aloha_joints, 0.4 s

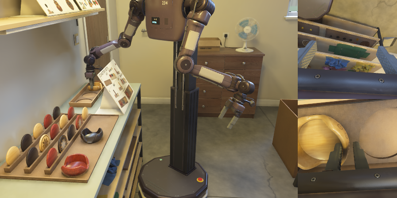R joints -12 37 54 43 -58 -52 -134, 176 -676 52, -1 0 -100, 78 62 0, 20. L joints 25 -7 137 94 -50 -103 -123, 87 410 70, 35 -29 -89, 64 77 0, 110. Torso joints 944. Base. Camera 1253 969 696, -67 -64 -37, -69 73 -2
[0.440, -0.117, 2.384, 1.641, -0.867, -1.800, -2.148, 1.00, -0.218, 0.648, 0.935, 0.754, -1.004, -0.907, -2.331, 0.18, 0.944, 0.000, 0.000, 0.000]

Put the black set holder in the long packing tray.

[0.441, -0.118, 2.384, 1.643, -0.867, -1.801, -2.148, 1.00, -0.117, 0.542, 0.987, 0.983, -1.150, -1.139, -1.949, 0.33, 0.944, 0.000, 0.000, 0.000]
